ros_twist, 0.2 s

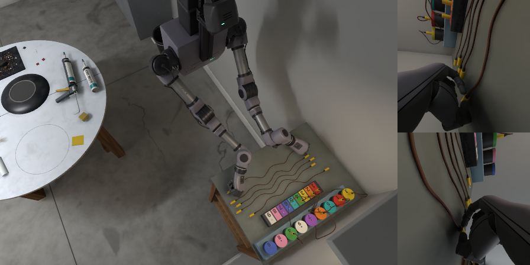R 697 -214 7, -4 -70 -72, 98 -16 10, 3, tips 16 32 107, 22 57 108, 5 44 73, -11 40 65, -27 38 58. L 714 298 7, 1 69 -72, -99 -9 -10, 5, tips 15 -31 107, 22 -58 108, 5 -43 73, -11 -40 65, -27 -38 59. Base. Camera 788 -464 1367, -33 20 -92, 53 85 -1

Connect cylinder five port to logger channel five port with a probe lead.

right_twist: {linear: {x: 0.007, y: 0.001, z: -0.010}, angular: {x: -0.02, y: -0.04, z: 0.02}}
right_gripper: {position: 0.006}
right_thumb: {thumb_x: -0.009, thumb_y: -0.033, thumb_z: 0.017}
right_index: {index_x: 0.000, index_y: 0.046, index_z: 0.022}
right_middle: {middle_x: 0.000, middle_y: 0.000, middle_z: 0.022}
right_ring: {ring_x: 0.000, ring_y: 0.001, ring_z: 0.016}
right_little: {little_x: 0.000, little_y: 0.001, little_z: 0.022}
left_twist: {linear: {x: 0.011, y: -0.002, z: -0.006}, angular: {x: 0.00, y: -0.02, z: -0.02}}
left_gripper: {position: 0.007}
left_thumb: {thumb_x: 0.000, thumb_y: -0.015, thumb_z: 0.001}
left_index: {index_x: 0.001, index_y: -0.017, index_z: 0.003}
left_middle: {middle_x: 0.000, middle_y: 0.000, middle_z: 0.000}
left_ring: {ring_x: 0.000, ring_y: 0.000, ring_z: 0.000}
left_little: {little_x: 0.000, little_y: 0.001, little_z: -0.001}
cmd_vel: {linear: {x: 0.000, y: 0.000}, angular: {z: 0.00}}
